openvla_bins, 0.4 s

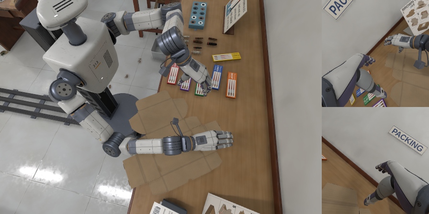R 251 142 729, 68 22 70, 72 -39 -58, 96, tips 15 -11 123, 21 106 124, 4 106 125, -13 105 122, -28 103 103. L 130 -78 673, 4 43 90, -91 -35 21, 96, tips 15 11 123, 21 -105 125, 4 -106 125, -12 -105 122, -28 -104 103. Base. Camera 1676, -3 -42 -90

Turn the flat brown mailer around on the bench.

138 136 135 128 128 128 195 128 139 129 128 121 129 128 123 128 128 124 128 128 126 129 89 141 159 118 151 160 235 128 124 129 128 132 129 128 131 128 128 132 128 128 131 129 128 128 128
